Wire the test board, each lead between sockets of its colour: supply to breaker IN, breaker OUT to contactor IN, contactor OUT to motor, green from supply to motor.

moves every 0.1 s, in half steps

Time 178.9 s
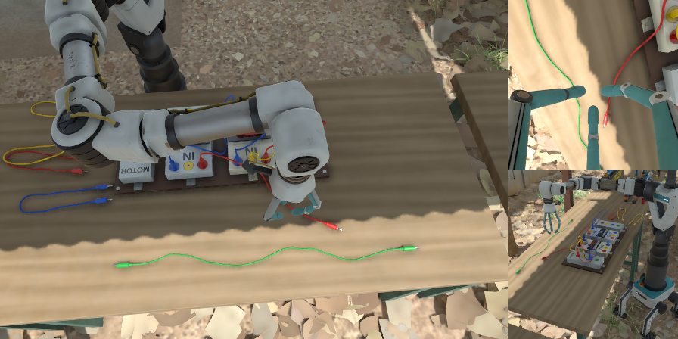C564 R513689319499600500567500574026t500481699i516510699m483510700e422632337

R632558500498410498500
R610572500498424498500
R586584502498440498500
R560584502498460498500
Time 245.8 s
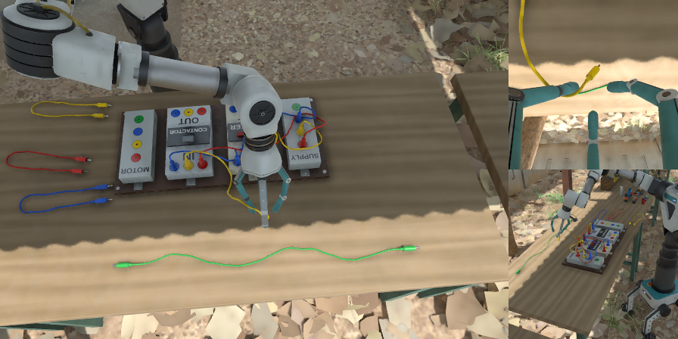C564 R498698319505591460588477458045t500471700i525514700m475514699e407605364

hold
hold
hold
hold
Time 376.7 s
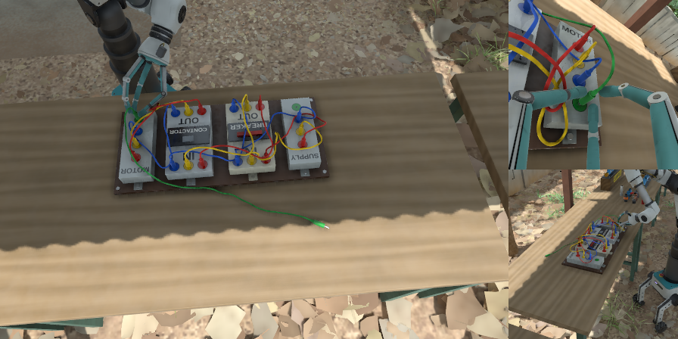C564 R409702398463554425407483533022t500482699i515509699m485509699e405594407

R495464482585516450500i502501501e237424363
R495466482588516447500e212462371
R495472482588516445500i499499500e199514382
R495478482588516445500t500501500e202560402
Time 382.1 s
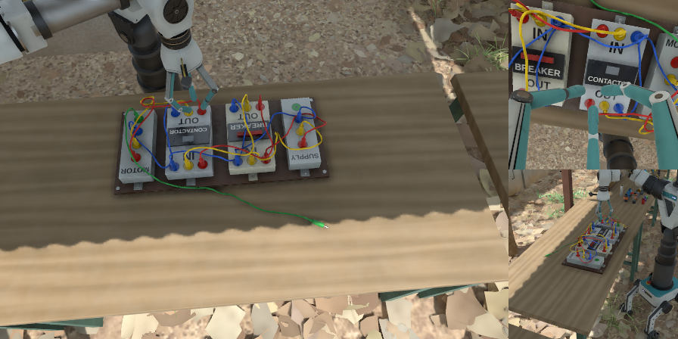C564 R461678384501600499404501527026t500480700i516509699m483510700e376601352

B559507533
B552506529
B542505524
B530503518
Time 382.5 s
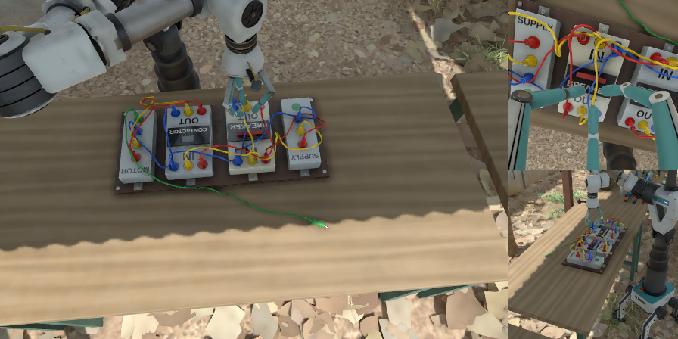C564 R491678380501600499402501518026t500480700i516509699m483510700e408601342

B517501510
hold
hold
hold
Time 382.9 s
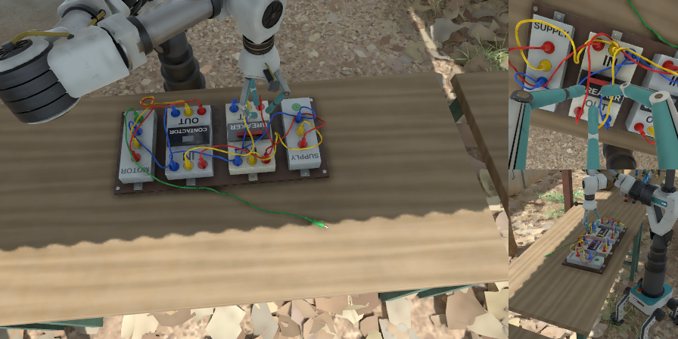C564 R496678380501600499401501517026t500480700i516509699m483510700e414601340

hold
hold
hold
hold
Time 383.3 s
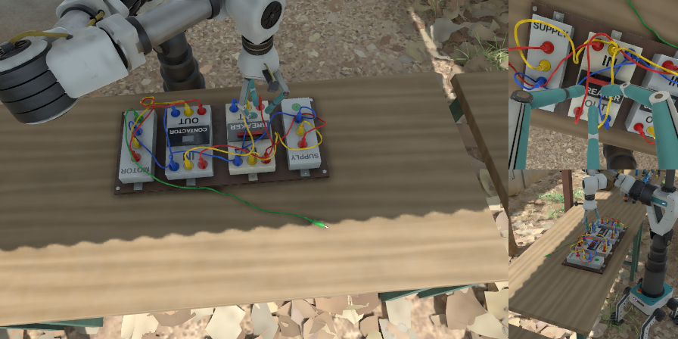C564 R496678380501600499401501517026t500480700i516509699m483510700e414601340

hold
R516500473500516500500
R532502442500534500500
R549506408500558500500
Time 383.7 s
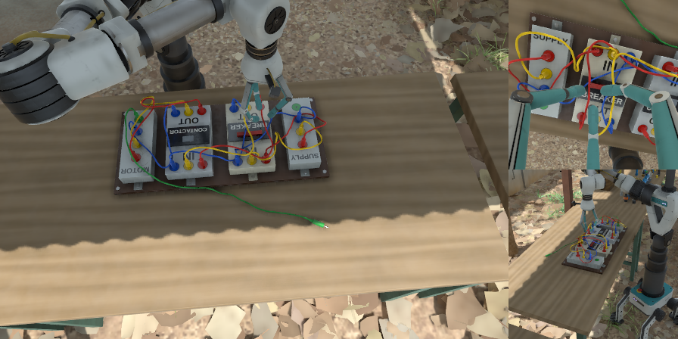C564 R499678375501600499403501526026t500480700i516509699m483510700e415601340

R562508387500578500500e514510497
R565512379500594500500e520506499
R567512377500606498500e528500502
R563518379500612498500e532502502
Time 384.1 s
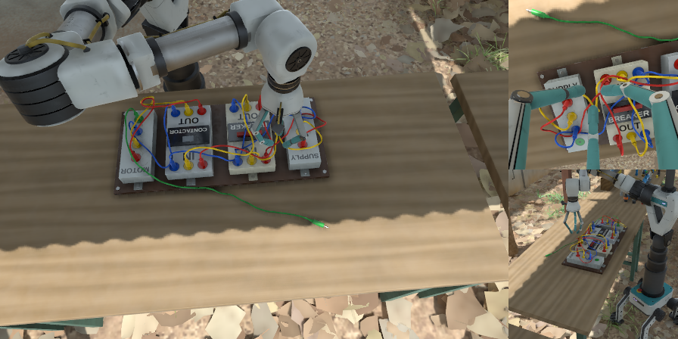C564 R509680357500600500427500568026t500480700i516509699m483510700e418602339

R562526383500614498500e540508501
R560536387500614498500e548526496
R560546389498614500500e554534496
R556562394498610500500e560536498
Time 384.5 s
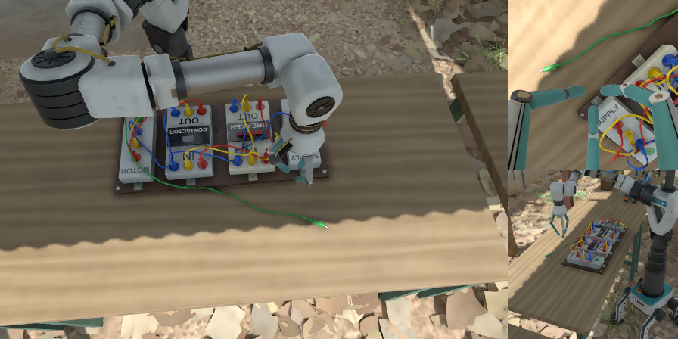C564 R517685341500600500471500596026t500480700i516509699m483510700e425604339

R553576400498606500500e562532501
R546590416498592500500
R537598431498576498500e552554496
R526592450498552498500e540560493
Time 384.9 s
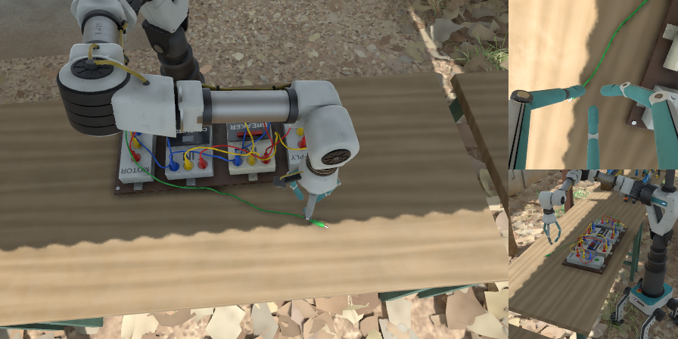C564 R525700326499600500526500597026t500480700i516509699m483510700e434609339

R517580465498530498500e532552494
R511552479e520536497
hold
hold
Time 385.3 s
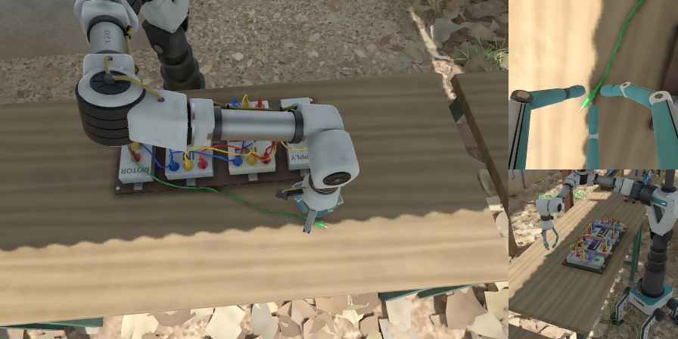C564 R527709322500600500534500594026t500480700i516509699m483510700e438616339

hold
hold
hold
R510512505
R521526509
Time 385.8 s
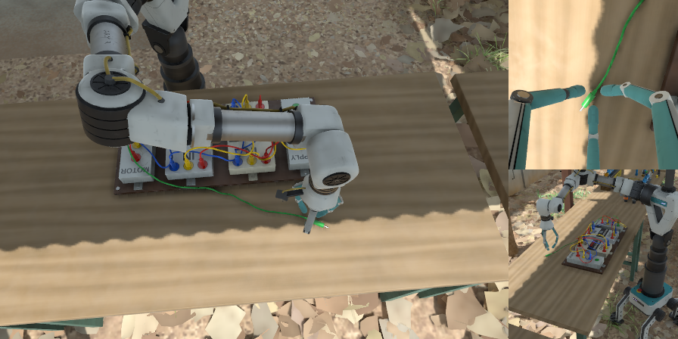C564 R527709322500600500534500594026t500480700i516509699m483510700e438616339

R529542512
R531548512502502500500
R523548508
R512542505
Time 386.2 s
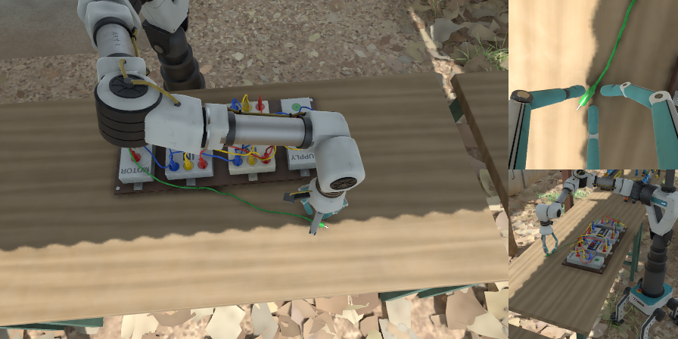C564 R531716323500600500535500594026t500480700i516509699m483510700e443619340

R504536504
R498528504e508512501
R498518504
Rt500503500i498499500m502498500
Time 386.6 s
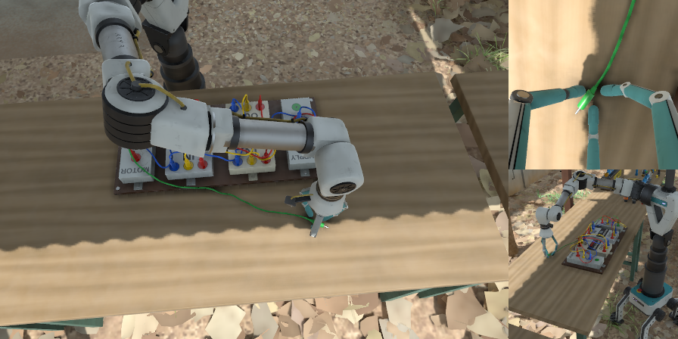C564 R532720323500600500535500594025t500481699i516509699m484510699e445621340

Rt500505500i496498500m504498500
R498514502
Rt500505500i496498500m504498500
Rt500505500i496498500m504497500
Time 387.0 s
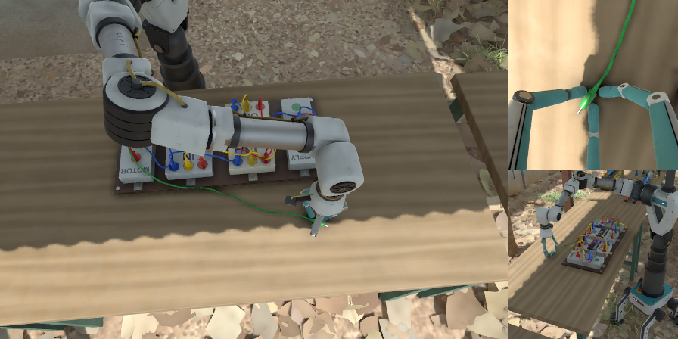C564 R532720323500600500535500594019t500483699i513508699m487508699e445621340

hold
Rt500505500i497498500m503497500
Ri497498500m504497500
Rt500501500i501500500
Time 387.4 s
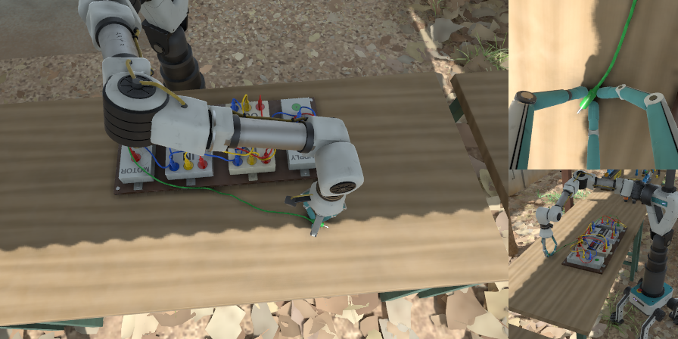C564 R532720322500600500535500594014t500485700i511506699m489507699e445621340

Rt500504498i496497498m504497498
Rt500510496i489493495m510494495
Rt500516495i482490493m516491493
Rm513491494
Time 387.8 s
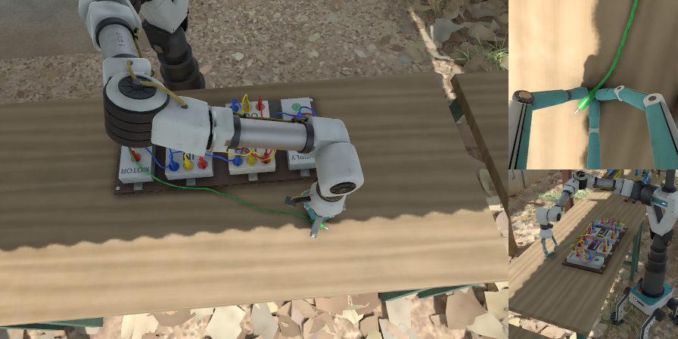C564 R532720322500600500535500594007t500485698i507505698m496505697e445621340

Ri487490494m509491496
Ri487489494m508491496
Ri488489494
hold
Ri488488494m507490496
hold
R496504506
R496476506502500500500
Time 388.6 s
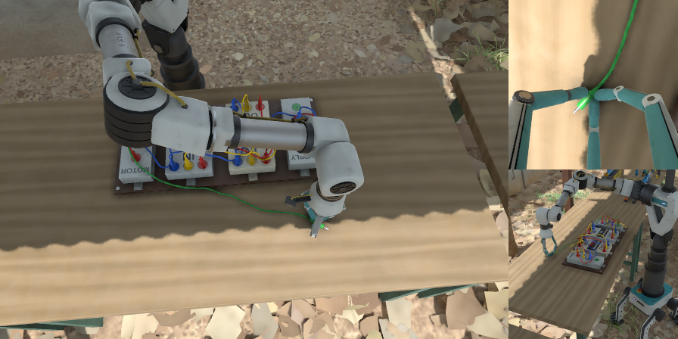C564 R532720322500600500535500594006t500485698i506504698m496504697e445621340

R497442510500498500500i489488494m507490496
R494402529492486499500
R492370553484470497500t500512496i495491497m500493499e466436502
R490362577474452500500
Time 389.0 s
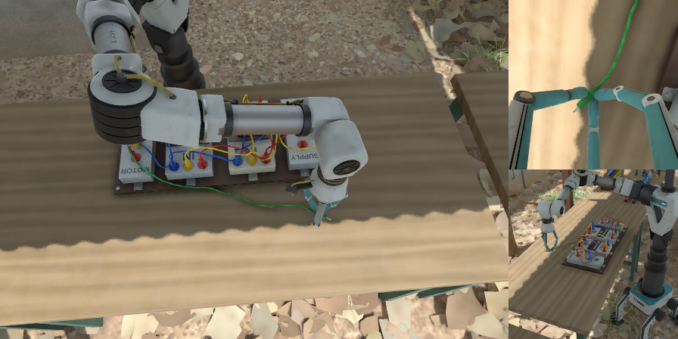C564 R532707326501600495527504596007t500485699i507504698m495504697e442616340

R486366589466438504500t500513496
R487374597461428509500t500515495i495490497
R485384601457422513500i494489496
R486392605453420517500t500514495i495490496m500493499e510432529
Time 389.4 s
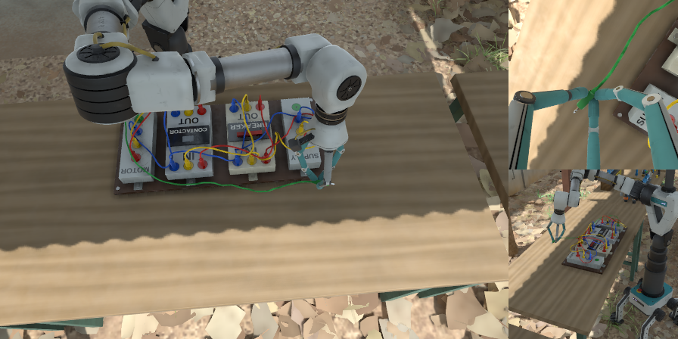C564 R530688339502597476490524596007t500485699i507504698m495504698e439605342

R486400609451418522500i494489496m501492499e523426538
R484410611450418528500t500513496i495490497m500493499
R484420615450420534500i494489496m501492498
R483432620449422540500i495490497m500492499
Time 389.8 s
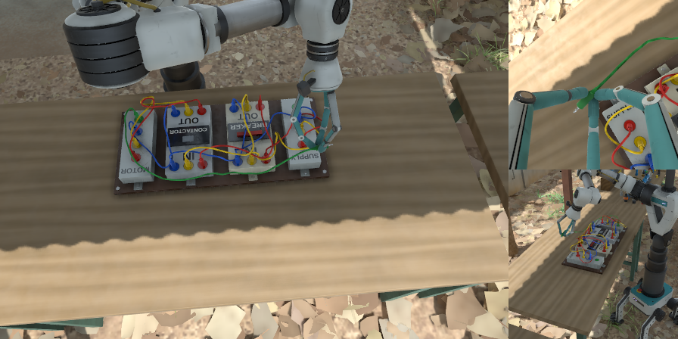C564 R528674354504588453447542574007t500485699i507504698m494504698e443593349

R483446624447424544500t500514495i494489496m501492498e576432579
R483460630447426548500t500514496i495490497m500493499e589436594
R482476634446430552500e602442611
R482496638446436556500e618458626
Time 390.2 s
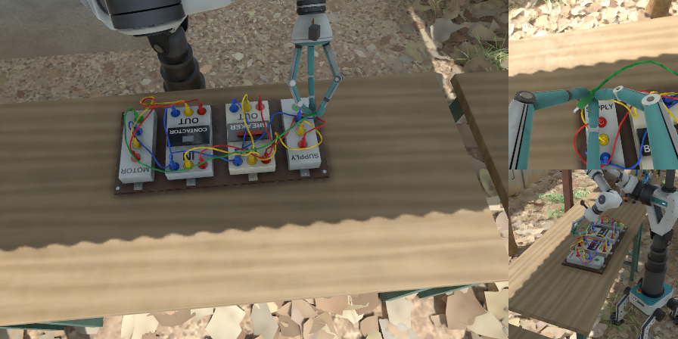C564 R526667372506573432415540534007t500485699i507504698m494504698e456583362

R482516640446440560500e626460655
R482542638448446562500e630468683
R482564632449450564500e628478713
R481590620451458564500e630520709
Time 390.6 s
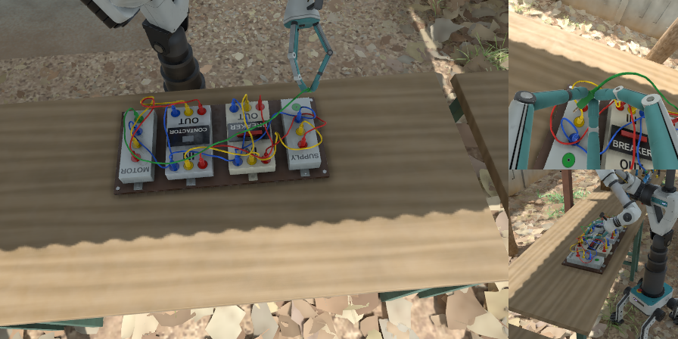C564 R525672392508554416401513499007t500485699i507504698m494504698e477577388

R483610601454464562500e624564689
R487624573462472553500
R493624547471478542500
R494608525482486527500
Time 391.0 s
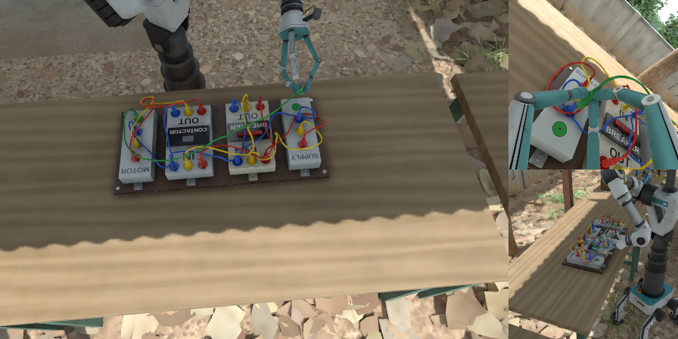C564 R523687402508539408402486486007t500485699i507504698m494504698e495588414

R495586512e546584527
R496554506496496504500e528560502
hold
hold
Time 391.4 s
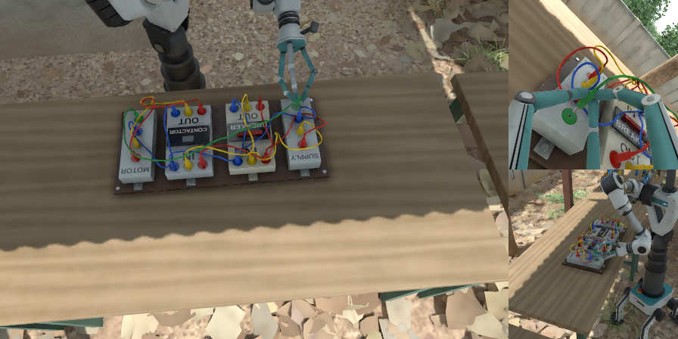C564 R523698403509536407404479483007t500485699i507504698m494504698e501599417

hold
hold
hold
R498506500500500502500
R496512500
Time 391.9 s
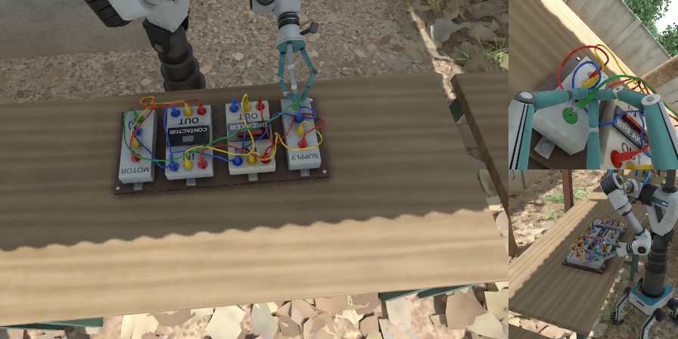C564 R523699403509536407404479483007t500485699i507504698m494504698e501599416

R496516500
R498514502
R498512502
R500510504
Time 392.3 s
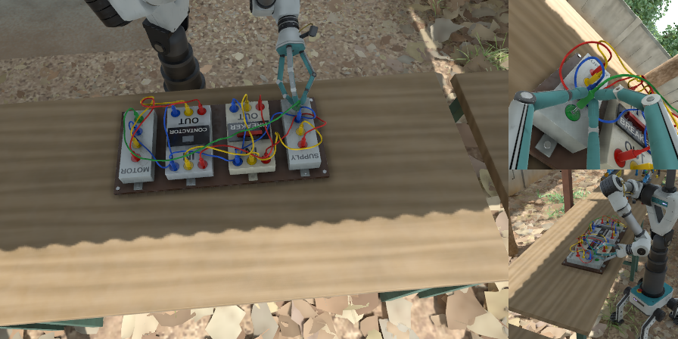C564 R523701403508536407404479483007t500485699i507504698m494504698e502601417

R499506508
R497502516
R497500520
R496500522t501515495i494489496
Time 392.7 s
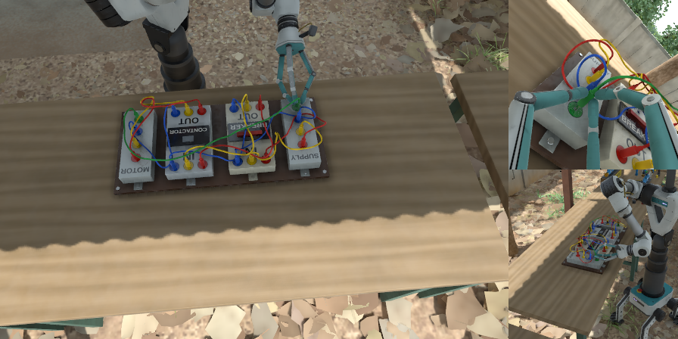C564 R523702404509536407404479483007t500485699i507505699m494504698e502602418

R497502518t501517494i492488495m503491498
R497504514t501518493i490486493m505490496
R499506508i489485493m506490496
R498508506t501516494
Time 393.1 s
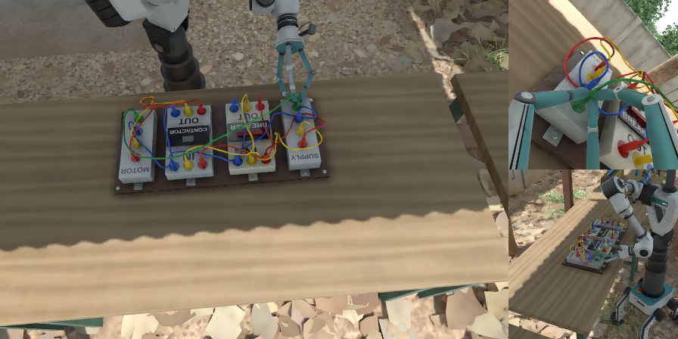C564 R522703406508536407404479483006t500486698i506505698m494503698e503603419

R500508504i490485494
R500508504
hold
R498506502500498502500
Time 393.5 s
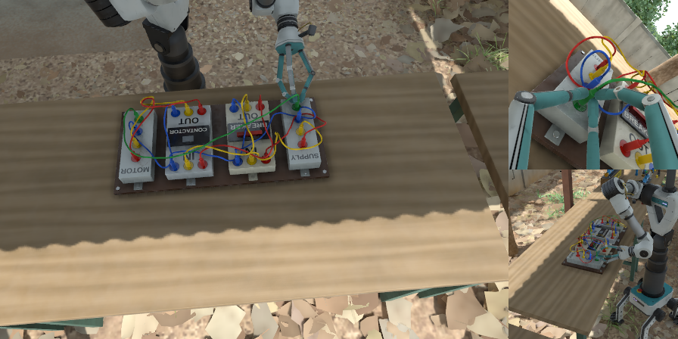C564 R522704406508536407404479483006t500486698i507505698m494503698e503604420

hold
hold
hold
R500500502500500500500t500508498i495492497m502495499
R500496500504502500500t500501500i500500501m500500501
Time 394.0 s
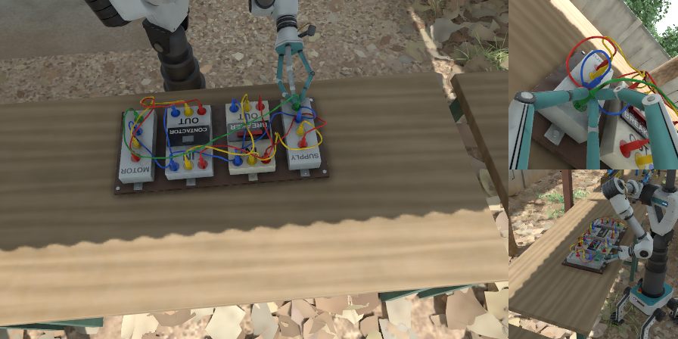C564 R522704406509536407404478482007t500486699i507505698m494503698e503604420

R502488498520504501500t500499500i501500500m499500500
R502480494542508501500t500498500i501500500m498501500
R503470490570514499500t500498499i502500499m497501499
R505462484594518499500t500497500i503501500
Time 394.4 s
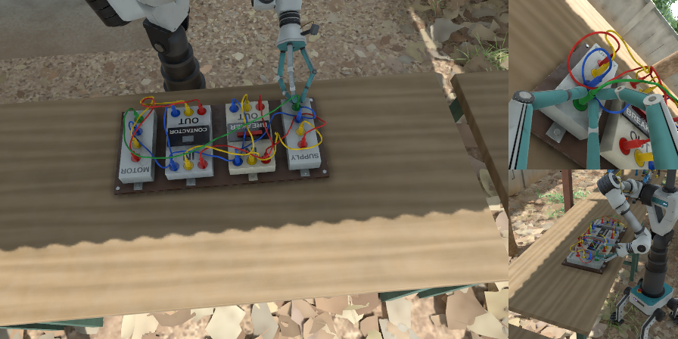C564 R522703406506551414403481482011t500484699i509506699m492505698e499599409

R507460479610520498500t500498500i503501500m498501500e355446246
R506462475618520497500t500499500i503501500m497502500e326480238
R506468475616518495500t500501501i504502501m495503501
R504474476608518496500i505502501m495503501
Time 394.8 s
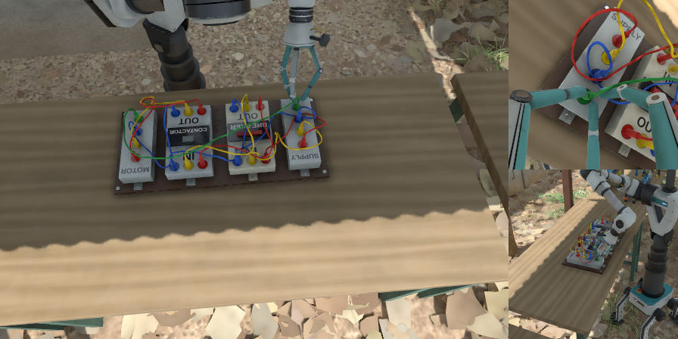C564 R523701405499590456401492485017t500482699i512508698m489507698e476592371

R504484478588514498500t500500501i506502501m496502501
R505490484568512497500t500502500i500499501m501499501
R503494492542508499500i499499500m501499500
R502496498522504498500t500507498i491495497m508495497
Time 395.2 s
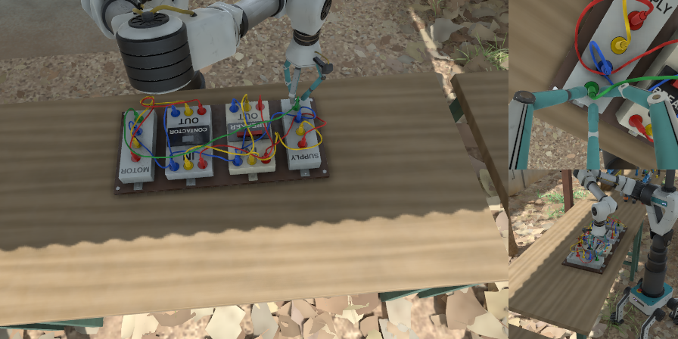C564 R523700404500600496400499490018t500484699i513508700m487508699e456601351

Rt500503500i498498500m502499500
Rt500505498i494496498m506497498
Rt500499501i502500502m498501502
Rt500503499i497498499m503498499
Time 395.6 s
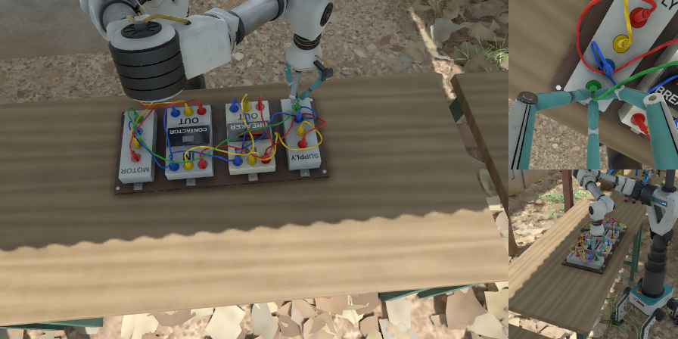C564 R524700405500600500400500491007t500489698i508505698m492505698e455603349

Rt500507498i491495497m509495497
Rt500514495i483490492m517490492
Rt500511496i486492494m514492494
Ri486492494
R498502502m514492494
R498508502i486491494
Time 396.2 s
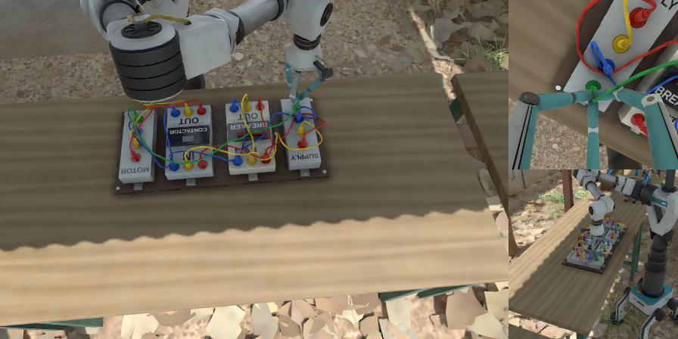C564 R524700405500600500400500491001t500492697i506504698m494503697e455603349

R496518502t500511496i485491493
R494526502t500512496i484490493m516491493e502508498
R492532503500500502500
R492532501
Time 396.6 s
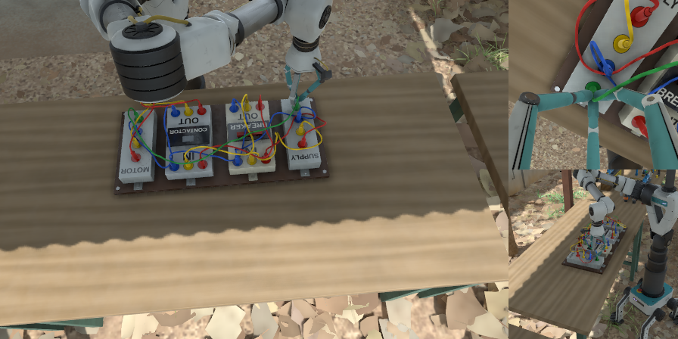C564 R523701405501600500400501491001t500493697i506504697m494503697e455603349

R492530501
hold
hold
hold
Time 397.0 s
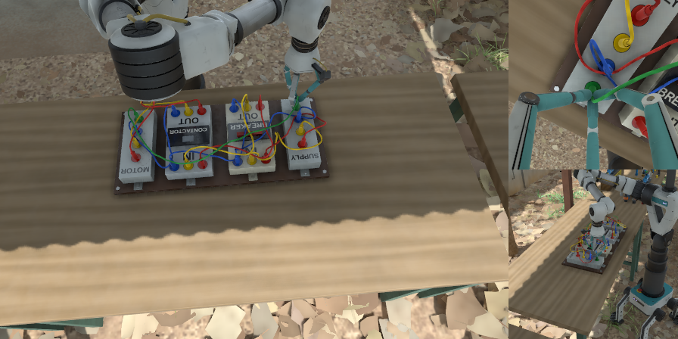C564 R523702405501600500400501490001t500492698i506503697m495502696e455603349

R498510500t500511496i486492494m513493496
R500492502t500504498i494497498m505498499
R500462502500500502500t500493501i506504502m493505503
R498426502500500498500t500493502i508505502m492506503
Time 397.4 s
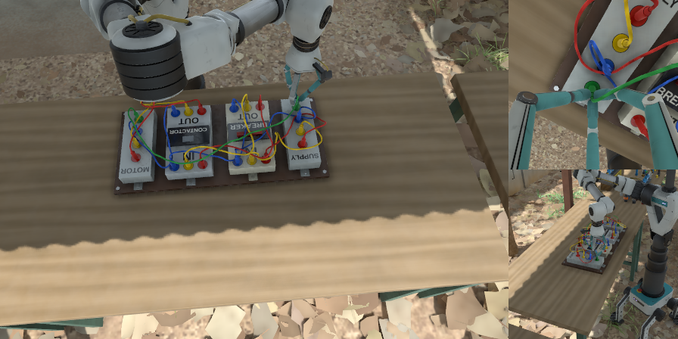C564 R523701405500600500400500491004t500490698i506504697m493503697e455603349

R494382504t500487502i514508502m487509503e464446507
R482352507t500487501i514508501m486508501
R457340513t500485500i516509500m486508500
R427344519t500489500i511506500m490506500e424436502
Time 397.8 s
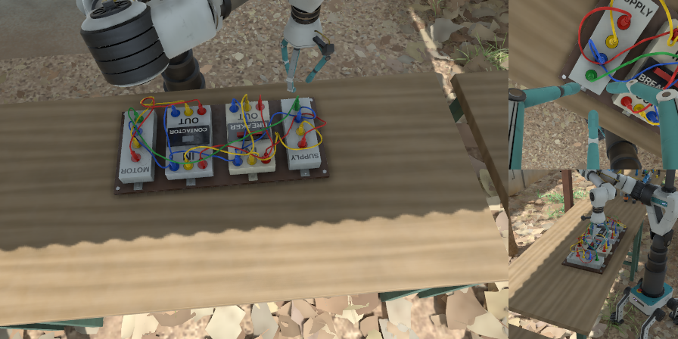C564 R520679405502600500400502491047t500470700i526515699m475515699e448595350

R393362524t500494500i505503500e409448495
R374380527m498501500e399454491
R370402530e401468489
R378420527e409476493
